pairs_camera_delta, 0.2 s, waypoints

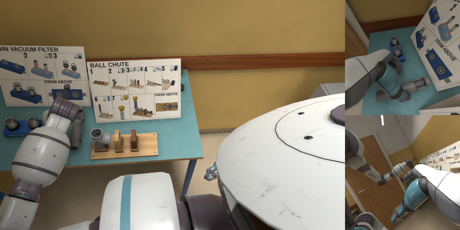R 176 260 807, -74 66 -12, -67 -74 2, 119, tips 21 -14 152, 30 130 154, 6 130 154. L -474 19 1067, 11 14 98, 98 -18 -8, 78, tips 21 -5 153, 30 -104 155, 6 -103 154. Base. Camera 1803, 5 -58 -81

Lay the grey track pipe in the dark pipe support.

R: position x=+0 y=+1 z=-1 rotation rx=+0.1 ry=+0.0 rz=+0.0 thumb thumb_x=+0 thumb_y=+0 thumb_z=+0 index index_x=+0 index_y=+0 index_z=+0 middle middle_x=+0 middle_y=+0 middle_z=+0 | L: position x=+1 y=-2 z=+18 rotation rx=-1.6 ry=+2.0 rz=-0.8 grip=-10 thumb thumb_x=+0 thumb_y=-6 thumb_z=+0 index index_x=+0 index_y=+3 index_z=+0 middle middle_x=+0 middle_y=+2 middle_z=+0 | base forward=+0 left=+0 turn_left=+0.0
